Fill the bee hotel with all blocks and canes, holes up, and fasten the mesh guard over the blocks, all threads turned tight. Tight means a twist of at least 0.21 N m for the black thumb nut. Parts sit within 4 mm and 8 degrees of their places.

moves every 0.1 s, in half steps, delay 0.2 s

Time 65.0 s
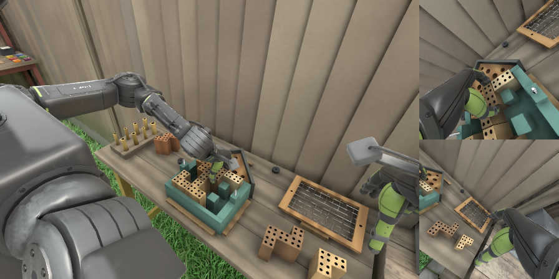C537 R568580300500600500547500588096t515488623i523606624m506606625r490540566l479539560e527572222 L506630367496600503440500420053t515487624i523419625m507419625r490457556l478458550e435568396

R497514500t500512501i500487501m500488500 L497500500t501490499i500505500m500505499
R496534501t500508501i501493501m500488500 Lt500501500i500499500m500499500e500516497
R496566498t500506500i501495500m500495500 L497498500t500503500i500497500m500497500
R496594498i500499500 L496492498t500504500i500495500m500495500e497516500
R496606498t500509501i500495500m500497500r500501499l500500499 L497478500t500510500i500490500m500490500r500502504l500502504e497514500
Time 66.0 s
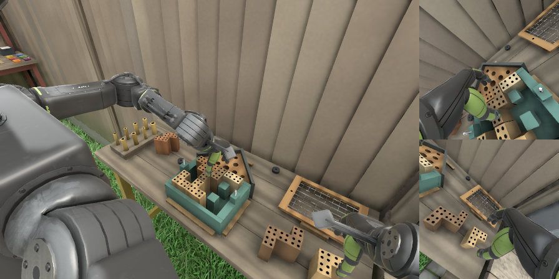C537 R568617300499600500547500588071t515506625i524591626m506591625r490540565l479539559e517585216 L502618371497600503434500425071t515497624i524411625m506410625r490459562l478460556e428568402

R494512499 L410468584499538498500r500500502l501500504e361496564
L410474587497540500500r500500502l500500502e348492551
L409480585497542500500r500500502e347490532
L409478585499544498500r500501501e346488515
L410478587499544498500r500501501e354486499
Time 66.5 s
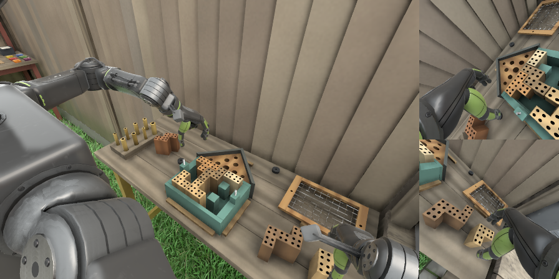C537 R568622300500600500547500588076t515501625i524592625m506592625r490540566l478539560e515586216 L479610394499600502412500453070t515495624i524411625m506411625r490459565l479461559e388564418

L410478587497544500500
L410478587498544501500
L410478587500542500500
L410478587499540498500
L409480585497538500500
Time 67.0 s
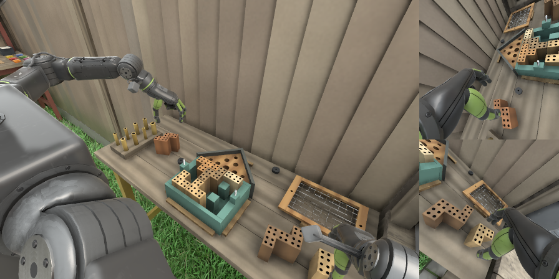C537 R568622300500600500547500588076t515501625i524592625m506592625r490540566l478539560e516586216 L455604418500600501400500492070t515495624i524411625m506411625r490460566l478461559e355562414

L414484579498534501500
L424492569500528500500
L451504544500516500500
L477514520501508502500
L494512505
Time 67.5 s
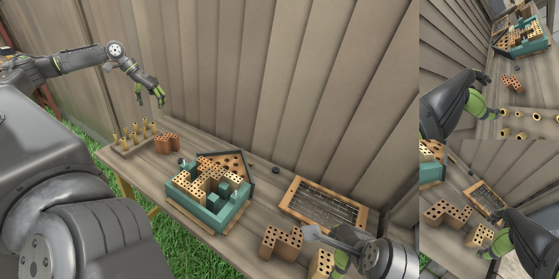C537 R567622300500600500547500588076t515501625i524592625m506592625r490540566l478539560e516586216 L434602438501600499402501519070t515495624i524411625m506411625r490460566l478461559e345563410

hold
hold
hold
hold
hold
R499498498
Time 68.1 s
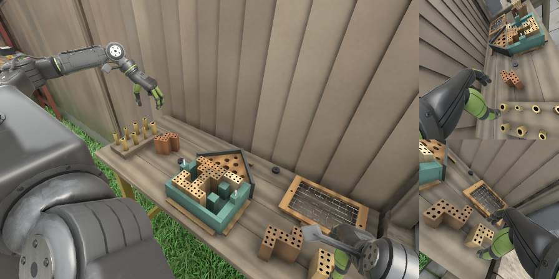C537 R567622300500600500547500588076t515501625i524592625m506592625r490540566l478539560e516586216 L434604439500600500402500520070t515495624i524411625m506411625r490460566l478461559e346563410

R500498497
hold
L499498498
R499498498
hold
R500502500t500503499i500494500m500495500
R501520504
R502540506500498500500t500503500i500494500m500495500
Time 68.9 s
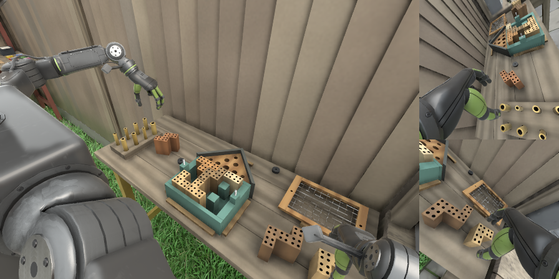C537 R568622300500600500547500588076t515501625i524592625m506592625r490540566l478539560e516586216 L434604439500600500402500520070t515495624i524411625m506411625r490460566l478461559e346563410

R501542504t500505500i500494500m500495500 L499498498
R498532501t500506500i500494500m500495500
R498516497i500495500m500495500
Rt500505500i500495500m500495500
Rt500501500i500500501m500495500
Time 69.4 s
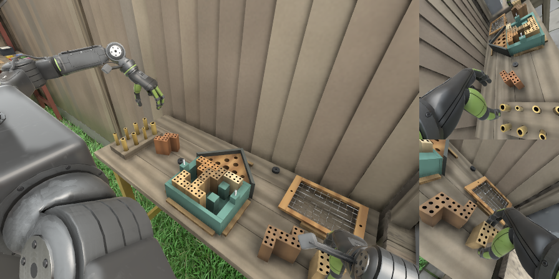C537 R569632301500600499546501589059t515509624i524582625m506583625r490540566l478539560e516587216 L434604439500600500402500520070t515495624i524411625m506411625r490460566l478461559e346563410

R497498500m501500500
Rt501512500i499495500m500496499r500500498l501500499
Rt501524497i499489498m500491498r500500497l501500497
Rt502531494i499485497m499486496
R499496498r500500497l501500497
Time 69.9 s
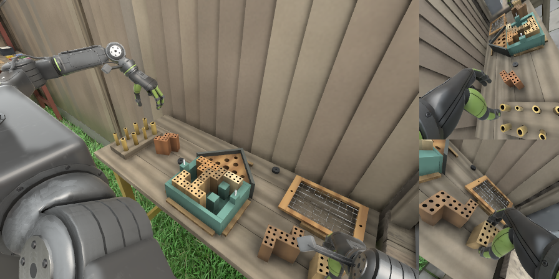C537 R568632301500600500546500589055t515511624i524581626m506581625r490540566l479539559e516587216 L434604439500600500402500520070t515495624i524411625m506411625r490460566l478461559e346563410

R499486498t502530494i499483497m500484496r500500497l501501497
R499472498
R498450501r500500497l500500498
R497430502500494500500l500500498
R484416509500470500500r500501497l500500498
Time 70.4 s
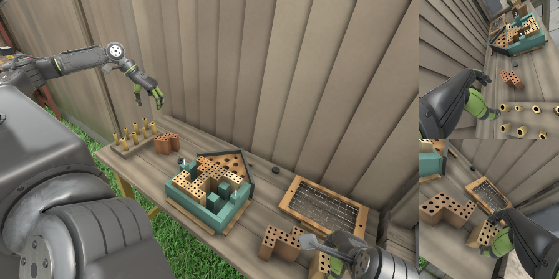C537 R569626301500600500546500589053t515512624i524580625m507580625r490540561l479540555e516586216 L434604439500600500402500520070t515495624i524411625m506411625r490460566l478461559e346563410

R470410520501444502500
R454424532501426502500i498484498r500501498l500501498
R441446539501420502500
R435464541501418502500r500501498e543434528
R437476539501418502500e544420532 Le499492498
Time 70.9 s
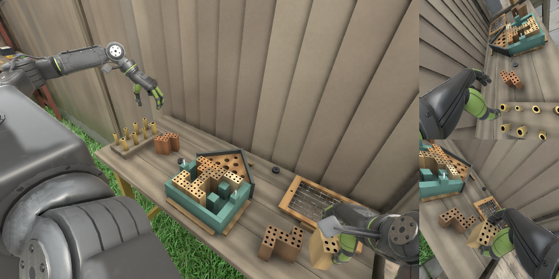C537 R561608306500600499502501600053t515512624i524580625m507580625r490541558l478540552e525577221 L434604439500600500402500520070t515495624i524411625m506411625r490460566l478461559e346563410

R437482539501418502500r500501499l500501499
R440486537503420500500
R440488537502420499500e538394571
R442490536500420500500e534408582
R442492536501420502500e528424591
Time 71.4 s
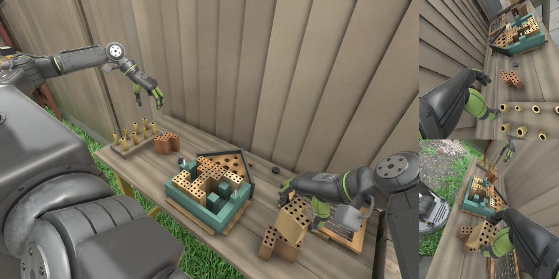C537 R544603317500600500432501573053t515512624i524580626m507580625r490542556l478541551e536551234 L434604439500600500402500520070t515495624i524411625m506411625r490460566l478461559e345562410

R440494537501420502500e522436600
R440492537501418502500
R437492537501418502500
R437490539502420499500
R435492541502420499500
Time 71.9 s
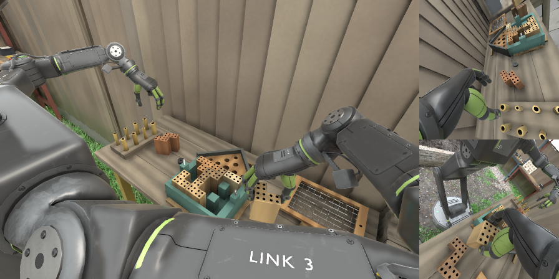C537 R528601327500600499400500504053t515512624i524580626m507580625r490542556l478542551e542535262 L434604439500600500402500520070t515495624i524411625m506411625r490460566l478461559e345562410

R429494543501420502500
R428498544501422502500
R434510542500430500500
R445524533500446500500e486524588
R469526515501470502500e500540547
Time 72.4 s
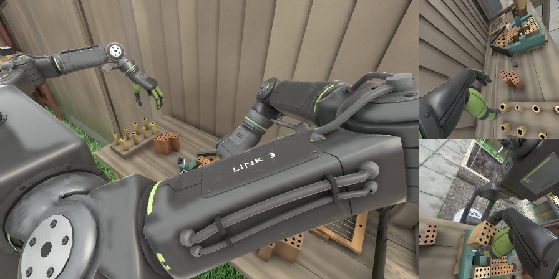C537 R509601339501600500425500434053t515512624i524580626m507580625r490542556l478542551e538529293 L434604439500600500402500520070t515495624i524411625m506411625r490460566l478461559e345562410

R493522500e505528516
R504512495e502512503
Re500504503
hold
hold
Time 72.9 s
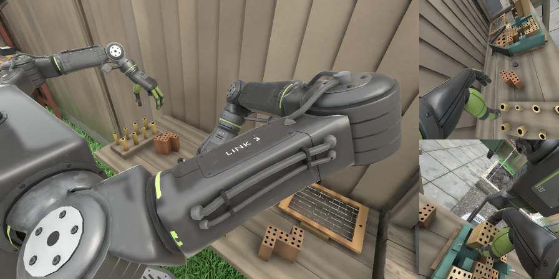C537 R504607343500600500439500421053t515512624i524580626m507580625r490542556l478542551e538535299 L434604439500600500402500520070t515495624i524411625m506411625r490460566l478461559e345562410

R499498498
hold
hold
hold
hold
R502498496
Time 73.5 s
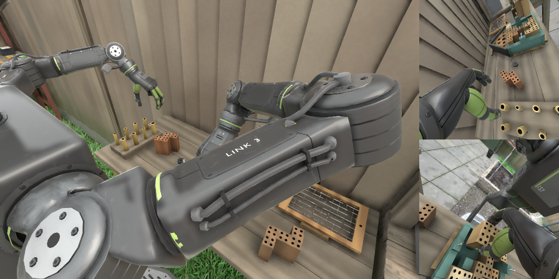C537 R503606343500600500439500421053t515512624i524580626m507580625r490542556l478542551e538535299 L434604439500600500402500520070t515495624i524411625m506411625r490460566l478461559e345562410

hold
R501498494
hold
R500498497
hold
R498498497502498499500
R494500492
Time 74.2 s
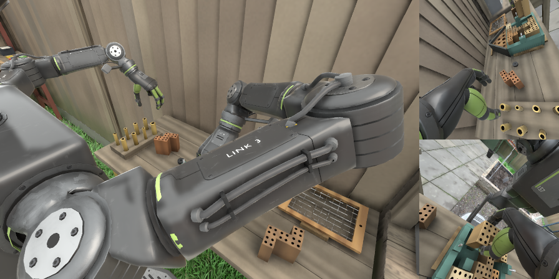C537 R504607343500600500439500421053t515512624i524580626m507580625r490542556l478542551e538535299 L434604439500600500402500520070t515495624i524411625m506411625r490460566l478461559e345562410

R493500490502498499500
R493500490
R494506492500500497500
R496514495
R499520496
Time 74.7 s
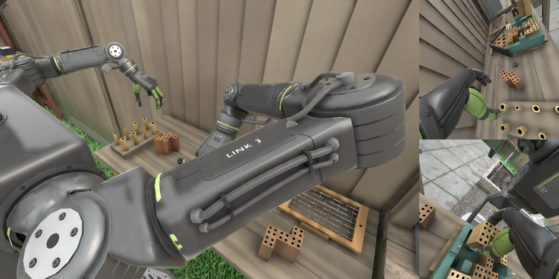C537 R502608341502600501440502420053t515512624i524580626m507580625r490542556l478542551e538534298 L434604439500600500402500520070t515495624i524411625m506411625r490460566l478461559e345562410

R501520494501500502500
R501514494e499502506
hold
hold
hold
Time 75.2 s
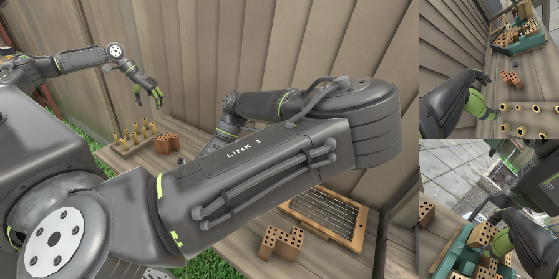C537 R502612341501600501440502420053t515512624i524580626m507580625r490542556l478542551e538535299 L434604439500600500402500520070t515495624i524411625m506411625r490460566l478461559e345562410

hold
Rt503530494i500485498m498485497r499501499
hold
hold
hold
hold
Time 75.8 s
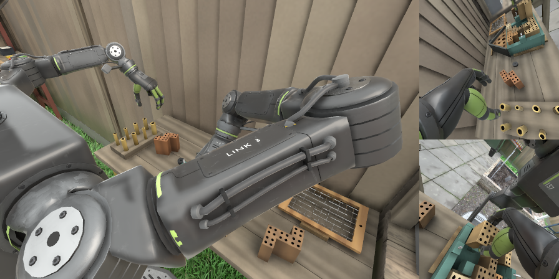C537 R502612341501600501440502420053t516512624i524580626m505580625r490543556l478542550e538535299 L434604439500600500402500520070t515495624i524411625m506411625r490460566l478461559e345562410

hold
R500500497 L499500496
R500502497
R500504497e500508503 L500502497e504508502
R500504497e498510501 L500504497e504512502
R500504497e498510501 L500506497e504510502
R500504497e500508503 L500506497e502508503
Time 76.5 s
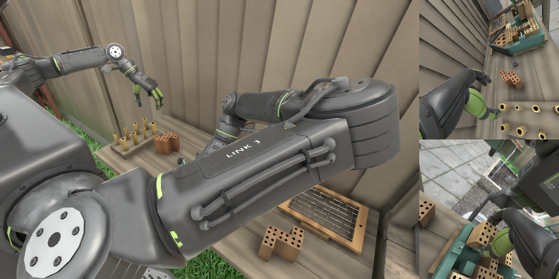C537 R502614341501600501440502420053t516512624i524580626m505580625r489543556l478542550e538537299 L434605439500600500402500520070t515495624i524411625m506411625r490460566l478461559e345564410

R499506498e500510503 L500506497e504510502
R500508497e500510503 L500506497e501510502
R500508497e500510503 L500506497e501510502
R500506497e500510503 L500506497e501508502
R500506497e500510503 L500506497e503508500
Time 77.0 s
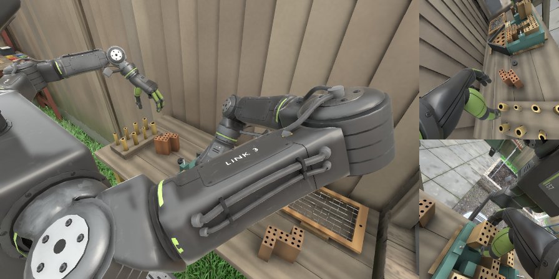C537 R502616341501600501440502420053t516512624i524580626m505580625r489543556l478542550e538539299 L434607439500600500402500520070t515495624i524411625m506411625r490460566l478461559e345566410

R500504497t501530494e500508503 L500504497e501508502
R500504497e498506504 L500502497
Re498504501 L499502496
hold
hold
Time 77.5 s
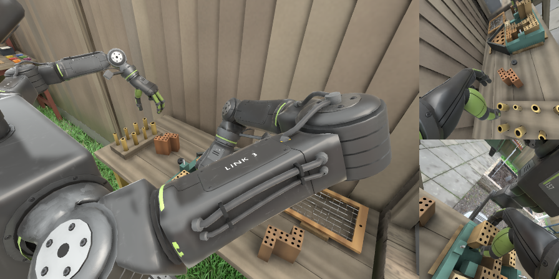C537 R502617341501600501440502420053t515512624i524580626m505580625r489543556l478542550e538541299 L434609439500600500402500520070t515495624i524411625m506411625r490460566l478461559e345568410

L500498497
R500500497
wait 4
L500498497
R500500497 L500500497
R500502497 L500502497
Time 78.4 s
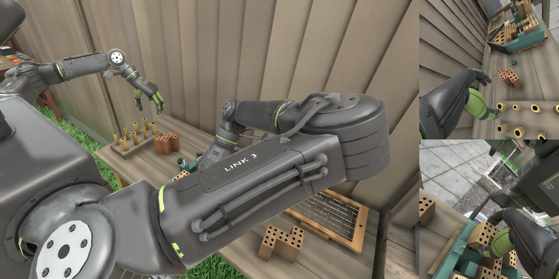C537 R502618341501600501440502420053t515512624i524580626m505580625r489543556l478542550e538541299 L434609439500600500402500520070t515495624i524411625m506411625r490460566l478461559e345568410

R500504497e500508503 L500502497e503506500
R500504497e500512503 L500502497
R500502497 L500502497
R500502497 L500502497
R500506497e498506501 L499506498e503506500
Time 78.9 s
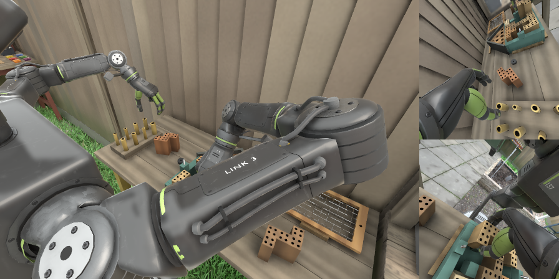C537 R502619341501600501440502420053t515512624i524580626m505580625r489543556l478542550e539542299 L434610439500600500402500520070t515495624i524411625m506411625r490460566l478461559e345569410

R500508497e498510501 L499508498e503510500
R498506497e500512500 L500506497e504512499
R499504498e500510503 L500504497e503510500
R500508497e500510503 L500506497e503510500
R500508497e498510501 L500506497e503510500
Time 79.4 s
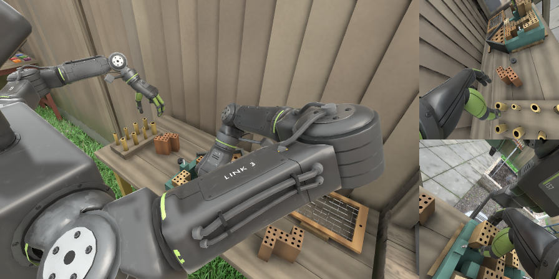C537 R502621341501600501440502420053t515512624i524580626m505580625r489543556l478542550e538545299 L434613439500600500402500520070t515495624i524411625m506411625r490460566l478461559e345572410

R500508497e498510501 L500508497e503510500
R500508497e500510503 L499508496e500510503
R500506497t501530493i498484497m501485496e501510502 L500506497e500510503
R500508497e501512502 L500508497e503510500
R500508497e500512500 L500508497e503510500
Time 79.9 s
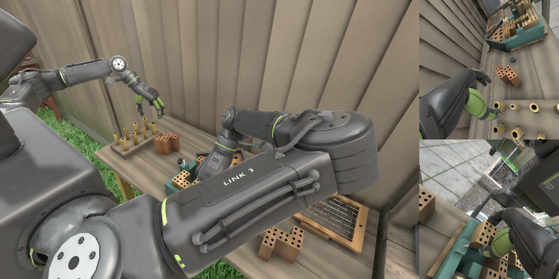C537 R502624341501600501440502420053t515512624i524580625m506580625r489543556l478542550e538547299 L434616439500600500402500520070t515495624i524411625m506411625r490460566l478461559e345574410

R500508497e498510501 L500508497e503512500
R500508497e498510501 L500506497e503512500
R500506497e500510503 L500504497e503508500
R500506497e500510503 L500506497e503508500
R500506497e500508503 L500506497e501508502
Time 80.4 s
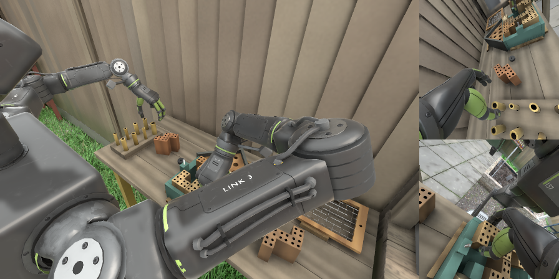C537 R502627341501600501440502420053t514512624i524579625m507580625r489543556l478542550e538550299 L434618439500600500402500520070t515495624i524411625m506411625r490460566l478461559e345577410

R500506497e498506501 L500506497e503508500
R500504497e500508500 L500504497e503508500
R499504496e500510503 L500504497
R500504497t503530494i499485498m499485496e500506503 L500502497
R500502497e500506503 L500502497
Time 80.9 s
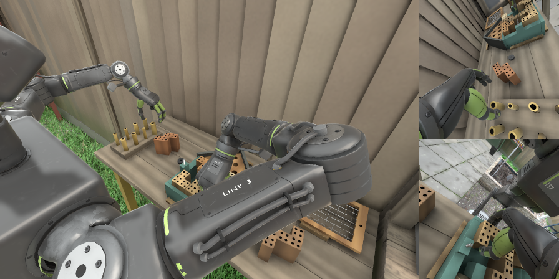C537 R502629341501600501440502420053t514512624i524579625m507580625r489543556l478542550e538552299 L434620439500600500402500520070t515495624i524411625m506411625r490460566l478461559e345579410

R500500497
R500500497 L498500497
hold
L500500497
hold
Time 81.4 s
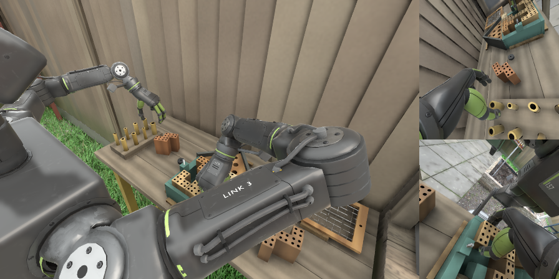C537 R502629341501600501440502420053t515511624i524579626m506580625r489543556l478542550e539553299 L434621439500600500402500520070t515495624i524411625m506411625r490460566l478461559e345580410

L500498497
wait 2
Rt502520497i499490499m500490498
Rt500505500i500498500m500498500
Rt500498500i500502500m500501500
Rt500497500i500504500m500504500
Rt500494500i500506500m500506500r500500501l500500501
Rt500493500i500508500m500509500r500498504l500499503
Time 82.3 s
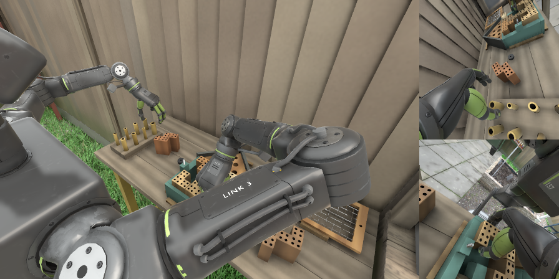C537 R502629341501600501440502420060t515508624i524583626m507583626r490543556l478542550e539553299 L434621439500600500402500520070t515495624i524411625m506411625r490460566l478461559e345580410

R500500497t500496500i500505500m500505500r501497505l501497504
Rt500499500r500498506l501499504
Rt500501500
R499496498t500501500l500500502
R499490498r500500502l500500502
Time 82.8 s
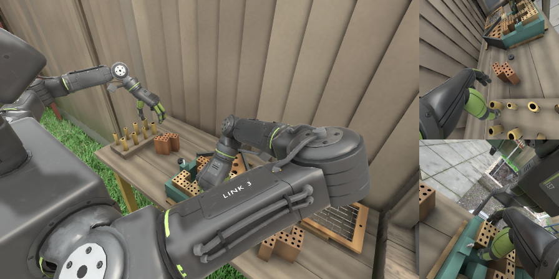C537 R502630341501600501440502420070t515504624i524589626m507589626r490540562l478540555e539553299 L434621439500600500402500520070t515495624i524411625m506411625r490460566l478461559e345580410

R500472497r500500502
R500458497r500500502l501500502
R499456496r500500502
R500464497l500500502
R500480497l500500501
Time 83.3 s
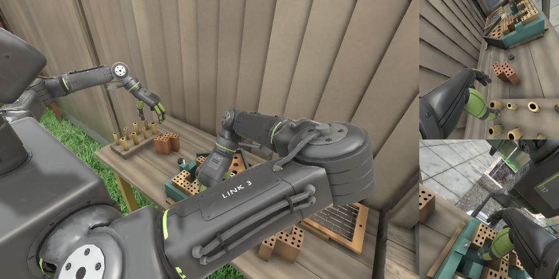C537 R502622341502600502440502420070t515504624i524589626m507589626r490540565l479540558e538549297 L434621439500600500402500520070t515495624i524411625m506411625r490460566l478461559e345580410

hold
Rl501499501
hold
R499498498
hold
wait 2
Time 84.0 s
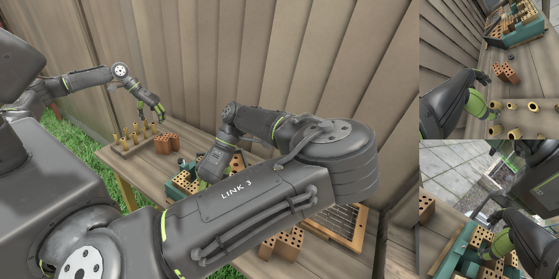C537 R502620341501600501440502420070t515504624i524589626m507589626r490540566l479539560e538548297 L434621439500600500402500520070t515495624i524411625m506411625r490460566l478461559e345580410

Ri499502500m500498499
Rt500495501i497507501m499483494
Rt500489500i494512499m498465478
Rt500486499i493512498m499462461
Rt500489498i494510497m501473461
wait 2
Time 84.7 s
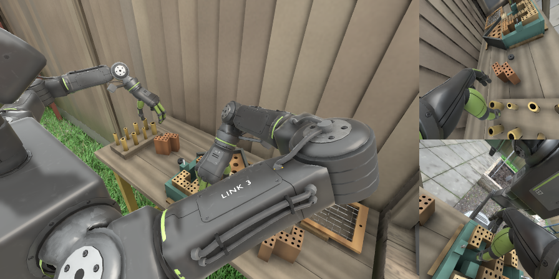C537 R502620341501600501440502420069t515492624i518602625m505550595r490540566l479539560e538548297 L434621439500600500402500520070t515495624i524411625m506411625r490460566l478461559e345580410

Rm500499494
Rm500500495
hold
Rt501502501i500498501
R500488497t500517501i499481502
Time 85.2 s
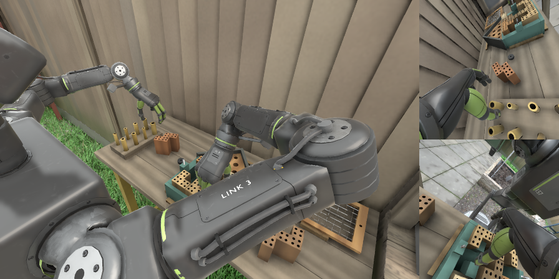C537 R502620341501600501440502420072t515488623i515606623m506543575r490540566l479539560e538548297 L434621439500600500402500520070t515495624i524411625m506411625r490460566l478461559e345580410

R500470497i500481502
R511458492500520500500t500513500
R528454481500554500500t500511500i500489500
R543468473500578500500t500506500i500496500
R547488470500584500500t501515499i501487499m500500498r500500498l500501498
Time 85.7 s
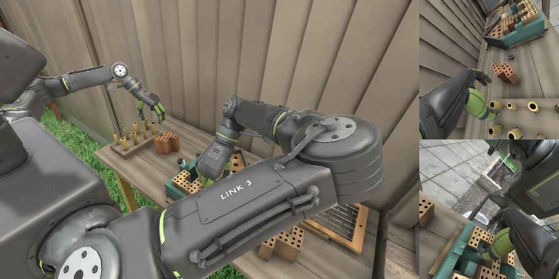C537 R503613340502600501431502428045t515505624i515587625m506544574r490540566l479539560e539545289 L434621439500600500402500520070t515495624i524411625m506411625r490460566l478461559e345580410

R547504470500582500500t500505500i500495500m500500499r500501500l500501500
R545508474501582502500t500503500m500500501r500500501
R542510476501584502500t500505500i500493500m500500501r500500501l501500500
R538512477500584500500t501515498i502484497m500500497r500500497l500500498
R535512477500584500500t500499500i500502500m500501500r500500499l500499500
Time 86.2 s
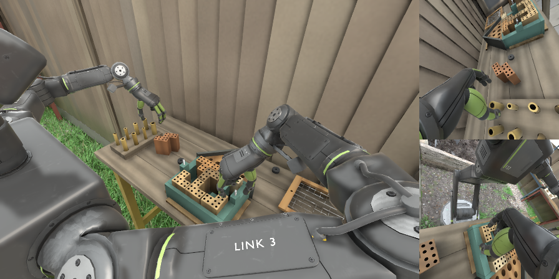C537 R516612333502600500400502499030t515516624i515577625m506543574r490540566l479540560e542551261 L434621439500600500402500520070t515495624i524411625m506411625r490460566l478461559e345580410

R536512478500584500500t499495501m500500501r500500501
R536514478500582500500r500500502
R536514478500582500500t500497500
R536512478500584500500
R538514477500584500500
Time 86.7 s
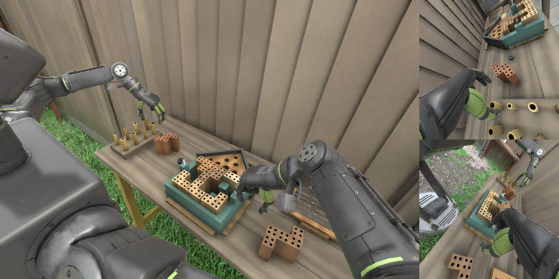C537 R527616327501600500430501571029t515517625i515577625m506544574r490540566l478539559e537566236 L434621439500600500402500520070t515495624i524411625m506411625r490460566l478461559e345580410

R538514477500584500500
R541514475500584500500
R545516474500586500500
R550518470500586500500e472546479
R544516472499570498500
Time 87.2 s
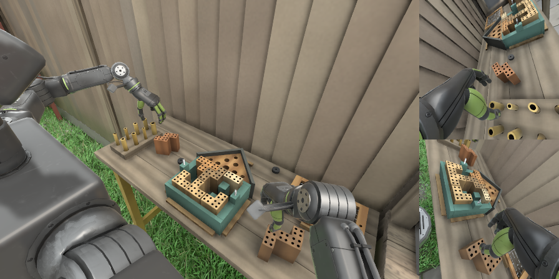C537 R538620321500600501502499600029t515517624i515578625m506543574r490540566l478539559e528591224 L434621439500600500402500520070t515495624i524411625m506411625r490460566l478461559e345580410

R532512479497546500500
R519506488497524500500
R506502495499510498500
hold
R499498498
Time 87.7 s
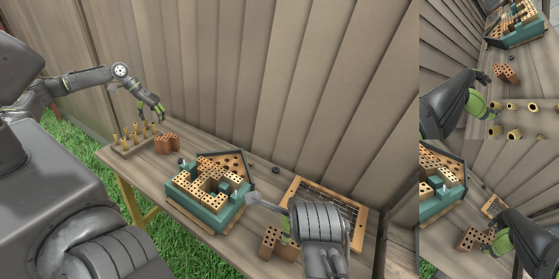C537 R547624317500600501548499588029t515517624i515578625m506543574r490540566l478539559e525595221 L434621439500600500402500520070t515495624i524411625m506411625r490460566l478461559e345580410

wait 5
R497498500
hold
R498498501
hold
hold
R495520496500498500500t500506500i500495500
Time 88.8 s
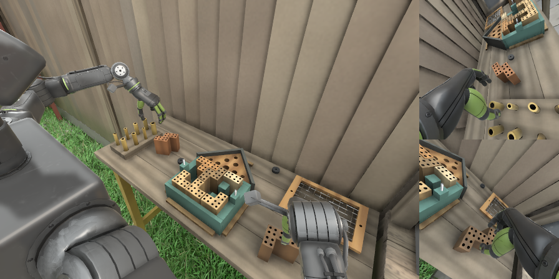C537 R547624317501600501548499588029t515517624i515578625m506543574r490540566l478539559e525594221 L434621439500600500402500520070t515495624i524411625m506411625r490460566l478461559e345580410

R492538493498498501500
R494538495i500495500
R496530498t500504500i500495500
R499516498t500503500i500495500
Rt500503500i500495500
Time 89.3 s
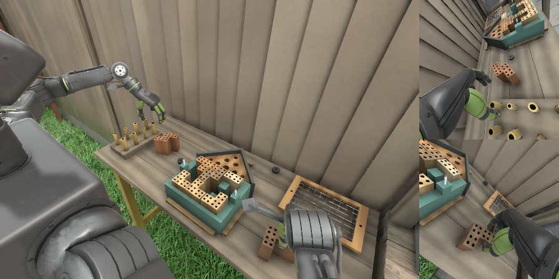C537 R546631316500600500547500588020t515523624i515572626m506543574r490540566l478539559e523597220 L434621438500600500402500520070t515495624i524411625m506411625r490460566l478461559e345580410

Rt500503500i500495500
Rt500503500i500495500
Rt500504500i500499500
R499496498t500504499i500494498
R499488498t501512497i502486496m500500497r500500497l501501498
